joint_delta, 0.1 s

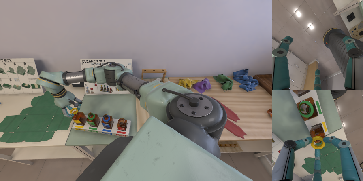R joints 72 19 -77 73 -145 112 126, 578 -105 181, 0 0 -100, 34 94 0, 35, tips 0 -25 146, 23 14 146, -22 13 146. L joints 132 86 -105 124 -127 142 -74, 304 430 419, 0 0 -100, 50 -87 0, 142, tips 0 82 147, 71 -41 147, -71 -41 147. Torso joints 497. Base. Head -52 47. Camera 75 -60 731, 41 -54 -74, -79 -61 0

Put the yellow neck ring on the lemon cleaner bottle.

R493499500496498492501486t500511495i484491493m515491493 B500500500 E501500
